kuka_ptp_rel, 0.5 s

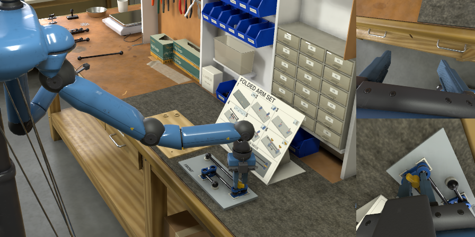R joints 30 47 48 0 -95 90, 608 -518 61, 0 1 -100, -87 50 1, 20. L joints 29 -12 132 0 -85 146, 419 402 101, 51 29 -81, 0 -94 -33, 94. Torso joints 807. Base. Camera -434 -1686 1192, 48 73 -48, 83 -55 0

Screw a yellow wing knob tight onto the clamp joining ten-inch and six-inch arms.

R: PTP_REL {A1 -0.01, A2 0.17, A3 -0.34, A4 -0.01, A5 0.19, A6 1.06}
R: GRIP(18.0)
L: PTP_REL {A1 -0.05, A2 -0.02, A3 0.04, A4 -0.04, A5 -0.01, A6 0.04}
